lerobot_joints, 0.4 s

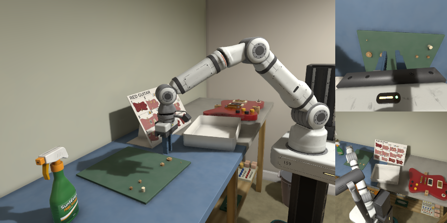R joints 36 40 78 -1 61 37, 570 -380 114, 1 -3 -100, 96 29 0, 21. Torso joints 513. Base. Camera 1174 203 501, -70 -66 -26, -68 74 -5
{"j1.pos": 36.3, "j2.pos": 40.1, "j3.pos": 77.7, "j4.pos": -1.2, "j5.pos": 61.1, "j6.pos": 37.3, "grip.pos": 19, "t1.pos": 513.5, "forward.pos": 0.0, "left.pos": 0.0, "turn_left.pos": 0.0}

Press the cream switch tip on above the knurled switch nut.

{"j1.pos": 30.1, "j2.pos": 56.6, "j3.pos": 50.7, "j4.pos": -1.5, "j5.pos": 71.1, "j6.pos": 42.6, "grip.pos": 19, "t1.pos": 513.5, "forward.pos": 0.0, "left.pos": 0.0, "turn_left.pos": 0.0}
